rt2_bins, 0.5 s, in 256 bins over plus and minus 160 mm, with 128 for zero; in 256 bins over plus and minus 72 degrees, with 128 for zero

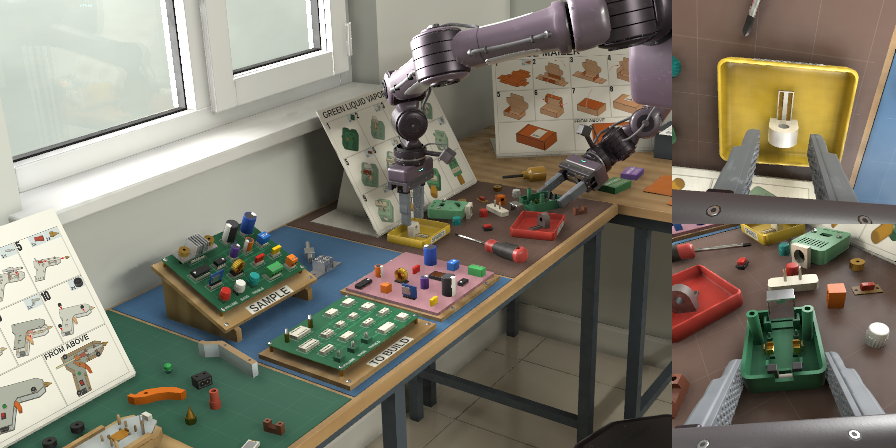R 450 -84 758, 21 87 -45, 97 -23 -1, 65. L 537 275 789, 0 0 -100, -27 96 0, 39. Base. Camera -827 1508 1478, 75 -56 -36, -62 -78 -6

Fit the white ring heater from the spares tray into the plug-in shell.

0 128 128 128 128 128 128 126 127 127 116 127 128 128 255 128 128 128
